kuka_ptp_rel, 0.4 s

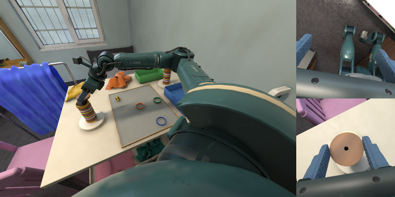R joints 93 54 -90 104 -87 47 -1, 552 -143 201, 46 54 -71, 76 -64 0, 56. L joints -18 136 45 112 136 -89 47, 351 225 343, 0 0 -100, 0 -100 0, 110. Torso joints 353. Base. Head -50 41. Camera 84 -64 489, 49 -58 -65, -76 -65 0

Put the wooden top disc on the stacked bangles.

R: PTP_REL {A1 -0.81, A2 -2.70, A3 -0.23, A4 -2.19, A5 -1.11, A6 -0.78, A7 0.67}
R: GRIP(50.1)
